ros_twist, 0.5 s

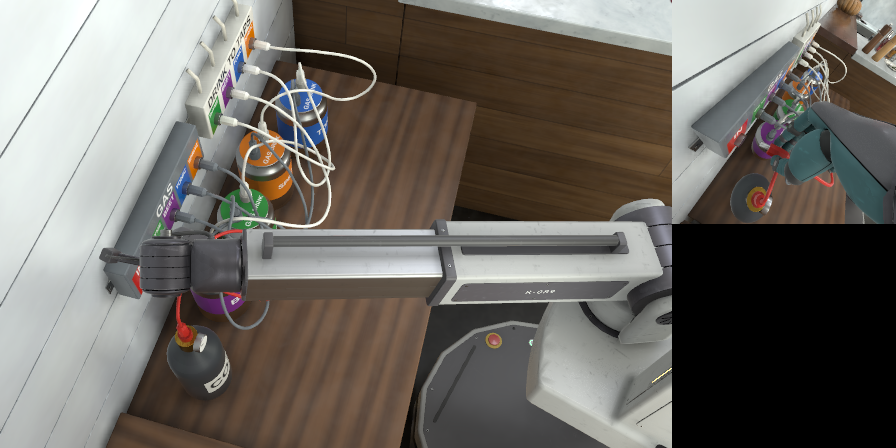R 703 377 1119, 17 22 -96, 29 -94 -17, 11, tips 15 34 122, 23 60 122, 7 61 123, -8 29 64, -17 31 56. Base. Camera 221 660 2155, 26 -42 -87, -85 -52 0

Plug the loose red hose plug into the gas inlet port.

twist: {linear: {x: 0.031, y: 0.008, z: 0.000}, angular: {x: 0.00, y: 0.00, z: 0.00}}
gripper: {position: 0.000}
thumb: {thumb_x: 0.000, thumb_y: 0.000, thumb_z: 0.000}
index: {index_x: 0.000, index_y: 0.000, index_z: 0.000}
middle: {middle_x: 0.000, middle_y: 0.000, middle_z: 0.000}
ring: {ring_x: 0.000, ring_y: 0.000, ring_z: 0.000}
little: {little_x: 0.000, little_y: 0.000, little_z: 0.000}
cmd_vel: {linear: {x: 0.000, y: 0.000}, angular: {z: 0.000}}
